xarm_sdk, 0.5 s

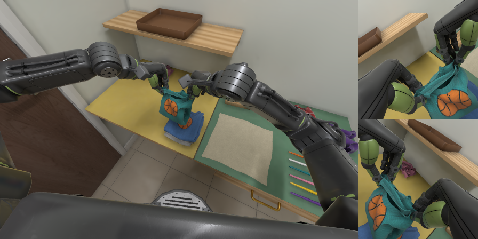R 460 3 250, 14 26 -95, 95 22 20, 0, tips 15 38 126, 20 54 127, 4 52 126, -12 47 122, -28 49 109. L 479 102 252, 7 -27 -96, -85 50 -20, 4, tips 14 -32 125, 20 -51 126, 5 -50 127, -13 -47 121, -27 -49 109. Base. Head 6 54. Camera 95 9 602, 58 6 -81, 10 -99 0
right.set_servo_cartesian([459.6, 2.9, 250.3, 167.9, -12.7, 105.7])
right.set_gripper_position(0)
right.move_thumb(15.2, 38.3, 125.5)
right.move_index(20.3, 54.1, 126.6)
right.move_middle(4.3, 52.2, 126.4)
right.move_ring(-12.1, 47.4, 121.8)
right.move_little(-28.1, 48.9, 109.5)
left.set_servo_cartesian([478.8, 102.5, 252.3, -168.3, -11.2, -122.7])
left.set_gripper_position(32)
left.move_thumb(14.4, -31.8, 125.2)
left.move_index(19.9, -50.8, 125.7)
left.move_middle(4.8, -50.0, 126.7)
left.move_ring(-12.5, -46.7, 121.3)
left.move_little(-27.1, -48.9, 109.4)
base.move(0.0, 0.0, 0.0)
head.move(5.9, 54.3)

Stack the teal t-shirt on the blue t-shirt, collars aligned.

right.set_servo_cartesian([453.1, -29.4, 225.4, 169.8, -13.0, 109.9])
right.move_thumb(17.4, 61.2, 117.0)
right.move_index(19.6, 38.5, 120.3)
right.move_middle(4.7, 45.4, 123.1)
right.move_ring(-12.1, 47.8, 121.8)
right.move_little(-28.0, 48.8, 109.5)
left.set_servo_cartesian([463.9, 71.8, 226.9, -169.8, -11.2, -118.1])
left.set_gripper_position(0)
left.move_thumb(16.4, -53.4, 118.0)
left.move_index(19.9, -38.0, 121.1)
left.move_middle(4.9, -43.0, 123.2)
left.move_ring(-12.5, -46.6, 121.3)
left.move_little(-27.1, -49.8, 109.4)
base.move(0.2, 0.0, 0.0)
head.move(6.0, 54.3)
